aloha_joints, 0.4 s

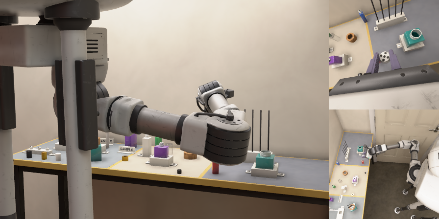R joints 77 80 -85 126 -117 61 32, 764 -51 122, 66 23 -72, 33 -94 1, 28. Torso joints 643. Base. Camera -406 -859 422, 73 67 -14, 68 -74 0
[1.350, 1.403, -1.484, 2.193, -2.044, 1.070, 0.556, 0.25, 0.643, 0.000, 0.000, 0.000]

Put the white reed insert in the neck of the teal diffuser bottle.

[1.338, 1.364, -1.473, 2.028, -2.209, 1.056, 0.672, 0.00, 0.642, 0.000, 0.000, 0.000]
